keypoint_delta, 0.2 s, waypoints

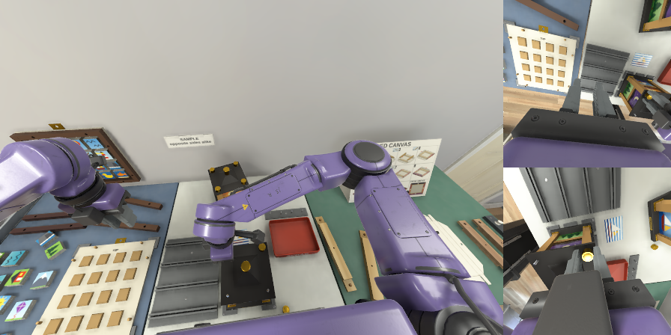R -72 523 150, 0 100 1, -10 -1 99, 25. L -322 403 185, 0 100 0, 99 0 12, 26. Base. Camera 705, 0 74 67, 100 0 0

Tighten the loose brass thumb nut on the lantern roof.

R500500500509499493490499508 L500500500 B500500500
